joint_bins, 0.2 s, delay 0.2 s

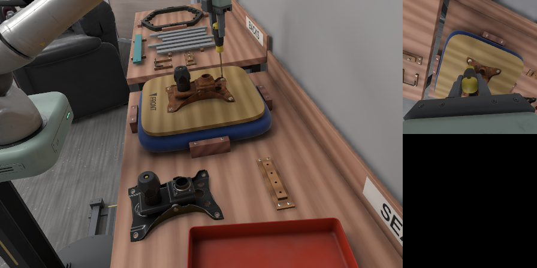R joints -9 59 44 53 -37 80 -163, 649 309 262, 0 0 -100, 44 -90 0, 31. Torso joints 559. Base. Camera 492 -770 624, 4 81 -58, 99 -13 -11

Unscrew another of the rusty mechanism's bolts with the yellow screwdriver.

124 126 117 127 138 126 215 50 128 128 128 128
